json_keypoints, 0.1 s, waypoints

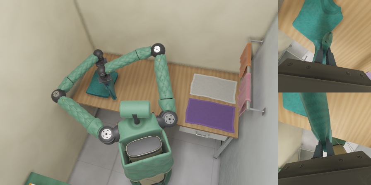R 596 173 1151, 0 0 -100, -1 -100 0, 12. L 798 172 1152, 0 -1 -100, -1 -100 1, 11. Base. Camera -569 18 2698, 54 -6 -84, -25 -96 -10
{"right": {"points": [596.1, 172.9, 1271.3, 596.4, 188.9, 1151.4, 596.0, 157.4, 1151.3]}, "left": {"points": [798.2, 172.4, 1272.1, 798.1, 156.2, 1152.2, 798.3, 187.4, 1152.0]}, "base": [0.0, 0.0, 0.000]}

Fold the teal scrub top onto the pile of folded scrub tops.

{"right": {"points": [595.8, 173.7, 1271.7, 595.8, 185.8, 1151.6, 595.6, 159.8, 1151.8]}, "left": {"points": [799.0, 173.7, 1271.7, 798.7, 159.0, 1151.9, 798.8, 185.5, 1151.6]}, "base": [-1.3, -6.7, 0.026]}
